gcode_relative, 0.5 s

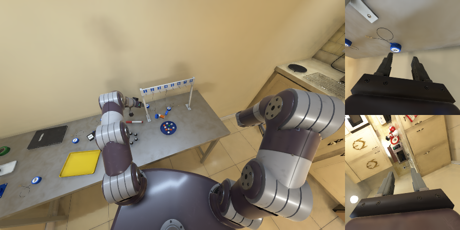R 444 -459 333, 36 -91 -18, 14 25 -96, 46. L 656 381 66, 65 -15 -75, 20 98 -3, 51. Base. Head 9 51. Camera 18 12 776, 62 9 -78, 15 -99 0

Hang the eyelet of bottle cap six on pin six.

T2 G91 G1 X33.4 Y-28.3 Z-17.6 A1.6 B0.7 C-1.2 S51.3
